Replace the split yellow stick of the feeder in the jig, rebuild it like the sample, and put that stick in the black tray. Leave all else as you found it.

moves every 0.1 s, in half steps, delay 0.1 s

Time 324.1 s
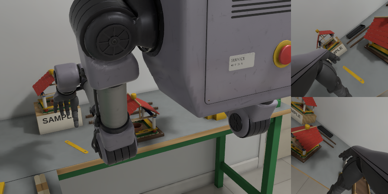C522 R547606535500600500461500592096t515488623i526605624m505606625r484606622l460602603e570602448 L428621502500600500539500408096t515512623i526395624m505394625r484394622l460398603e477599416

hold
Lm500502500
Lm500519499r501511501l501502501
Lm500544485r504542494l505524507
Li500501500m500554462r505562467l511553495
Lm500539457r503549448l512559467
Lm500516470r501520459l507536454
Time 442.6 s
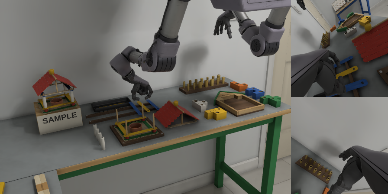C522 R597580653500600500461500592096t515488623i526605624m505606625r484606622l460602603e620576566 L488646597497600498416497445014t515474608i523433610m505456574r489460566l473463559e510574522

L509544523
L503528505
L500512500
hold
hold
hold
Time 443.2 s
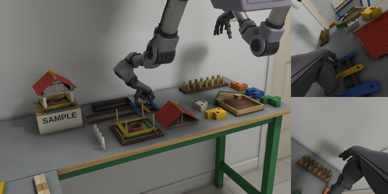C522 R597580653500600500461500592096t515488623i526605624m505606625r484606622l460602603e620576566 L490654602496600498416496445014t515474608i523433610m505456574r489460566l473463559e511570533

hold
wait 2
L499510498500498500500
L498518497
L499516498
L499512498
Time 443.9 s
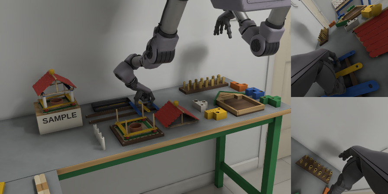C522 R597580653500600500461500592096t515488623i526605624m505606625r484606622l460602603e620576566 L490656601496600498417496444014t515474608i523433610m505456574r489460566l473463559e510570534

hold
hold
hold
Lt500497500i500504500
Lt500495500i499505500
Lt500496500i499506500
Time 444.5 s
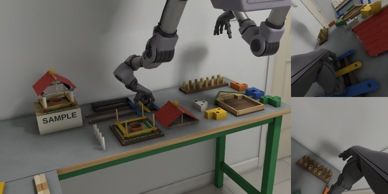C522 R597580653500600500461500592096t515488623i526605624m505606625r484606622l460602603e620576566 L490657601496600498417496444012t515473608i522435610m505456574r489460566l473463559e510569534

Li499506500
Lt500498500i499506500
Lt500498500i499506500
Lt500501500i500501499
Lt501498498i500503497m500500499r500500499l500500499
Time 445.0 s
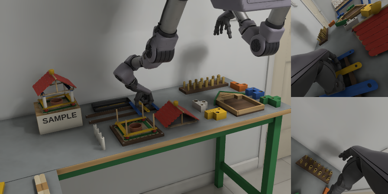C522 R597580653500600500461500592096t515488623i526605624m505606625r484606622l460602603e620576566 L490657601496600498417496444005t515469609i522443611m505456574r489460566l473463559e510569534

Lt501497498i500503497m500500497r500500497l500500497
L500500500502500499500t501495498i500504498
Li500504499m500500497r500500497l500500497
L500500500m500500497r500500497l500500498
Lm500500497l500500498
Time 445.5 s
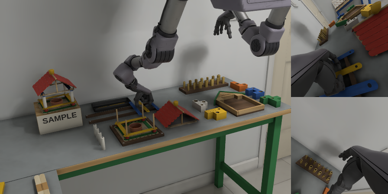C522 R597580653500600500461500592096t515488623i526605624m505606625r484606622l460602603e620576566 L490657601497600499417497444005t516470608i522444609m505456571r489460562l473463556e510569534

Lm500500497r500500497l500499498
hold
L500492500m500500497r500499498l500499498
L502476499
L501458490
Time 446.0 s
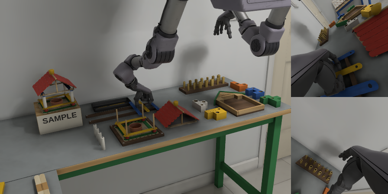C522 R597580653500600500461500592096t515488623i526605624m505606625r484606622l460602603e620576566 L490655601497600499417497444005t516469608i522444610m505456566r488459559l473461553e510569534

L502440473m500499499r500499499l500499499
L505434450
L508438429499498498500
L511448418
L511456411501500497500
